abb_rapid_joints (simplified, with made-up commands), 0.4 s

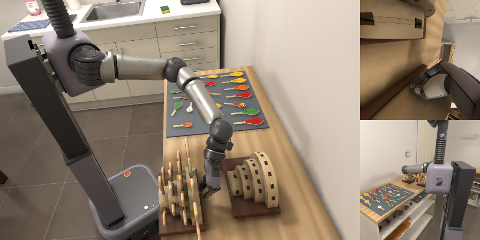R joints 77 16 -76 82 61 -54 8, 190 -593 44, -54 29 -79, -28 -95 -15, 0, tips 17 34 103, 14 48 105, 5 37 63, -8 34 55. Torso joints 824. Base. Camera -18 -939 712, 33 67 -67, 84 -53 -11
MoveAbsJ [77.2,15.7,-76.3,82.2,60.6,-54.5,8.0], v10, fine, tool0;
g_MoveTo 0.0;
Set_thumb [16.7,34.3,103.4];
Set_index [13.5,47.8,105.4];
Set_middle [5.2,36.8,62.6];
Set_ring [-8.4,33.8,55.5];
Set_torso [824.1];
Set_base [0.0,0.0,0.0];

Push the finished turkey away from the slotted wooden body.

MoveAbsJ [78.8,13.9,-74.3,90.0,62.1,-50.0,3.3], v80, fine, tool0;
g_MoveTo 2.2;
Set_thumb [5.4,27.0,104.4];
Set_index [13.8,47.4,105.6];
Set_middle [5.2,36.9,63.0];
Set_ring [-8.1,33.8,55.7];
Set_base [-0.2,0.1,0.0];
